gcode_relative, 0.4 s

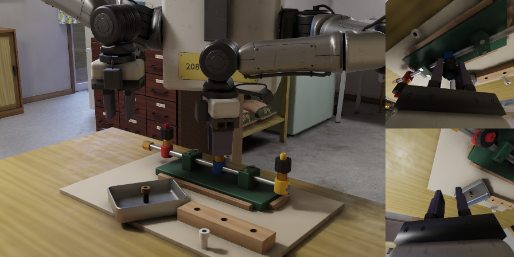R 435 -129 156, 0 0 -100, -12 99 0, 26. L 414 71 93, 0 0 -100, 91 41 0, 27. Base. Camera 1335 248 417, -93 -23 -29, -24 97 0

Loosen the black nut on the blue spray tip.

T2 G91 G1 X0.0 Y0.0 Z-0.3 A0.0 B0.0 C22.6 S0.0
